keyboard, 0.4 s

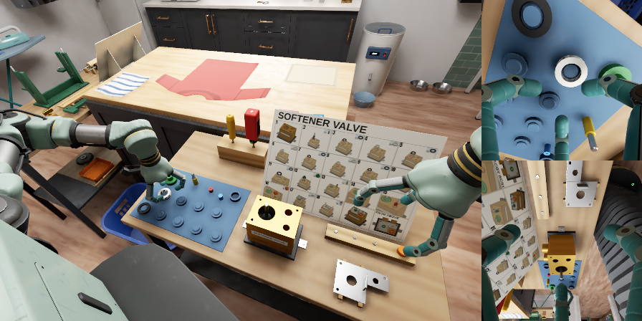R 255 408 225, -26 96 11, -78 -14 -61, 110, tips 0 -63 147, 55 31 147, -55 31 147. L -296 606 460, 0 100 0, -60 0 80, 52, tips 0 34 135, 29 -17 135, -30 -17 135. Base. Camera 651, -6 72 69, 100 8 0

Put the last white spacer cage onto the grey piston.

R> x1 L> a10 f4 w4
